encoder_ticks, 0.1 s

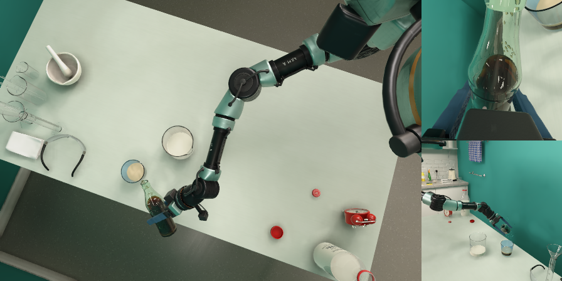R joints 12 73 -95 59 31 -50 136, 744 170 81, 75 1 -66, -59 -42 -69, 59. Torso joints 637. Camera 550 170 1043, -7 -15 -99, -90 43 0
2189,2879,962,2717,2405,1481,3597,59,637

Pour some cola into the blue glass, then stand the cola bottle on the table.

2181,2901,919,2839,2363,1338,3633,49,637
